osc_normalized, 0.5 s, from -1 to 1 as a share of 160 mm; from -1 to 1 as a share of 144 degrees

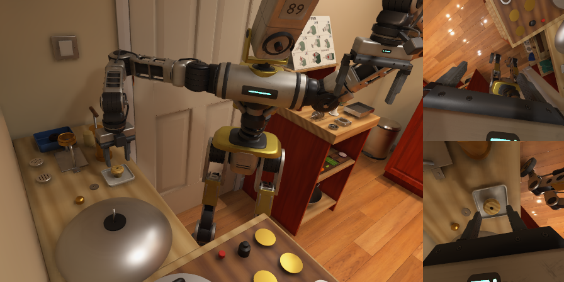R 293 -428 71, 0 0 -100, -73 68 0, 55. L 335 226 431, 0 0 -100, 0 -100 0, 110. Base. Camera 1012 -55 656, -84 -8 -53, -16 98 10

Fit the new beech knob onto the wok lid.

[0.019, -0.017, -0.222, 0.000, 0.000, 0.000, 0.00, 0.000, 0.000, 0.000, 0.000, 0.000, 0.000, -1.00, 0.000, 0.000, 0.000]
